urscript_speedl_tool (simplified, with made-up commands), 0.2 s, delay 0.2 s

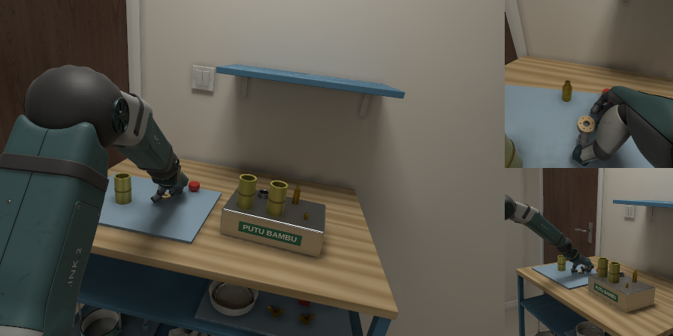R -211 445 795, -40 87 27, 56 0 83, 27, tips 16 18 107, 16 76 107, 6 43 74. Camera 458, 4 37 93, 99 -12 0

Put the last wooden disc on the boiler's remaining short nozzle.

speedl(in_tool([0.000, 0.000, 0.000, 0.00, 0.00, 0.00]), a=5)
rq_move(188)
set_thumb([-0.001, 0.015, 0.001])
set_index([0.000, -0.013, 0.000])
set_middle([0.000, 0.000, 0.000])
